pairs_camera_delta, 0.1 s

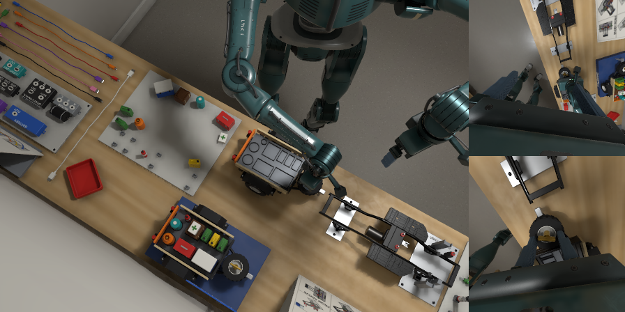R 232 71 1256, 1 31 95, -66 72 -23, 42. L 396 -13 955, 1 32 95, -89 43 -14, 110. Base. Camera 2172, 0 -32 -95

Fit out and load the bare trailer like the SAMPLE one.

R: position x=+1 y=-1 z=+0 rotation rx=-0.1 ry=-9.9 rz=-29.4 | L: position x=+0 y=+0 z=+0
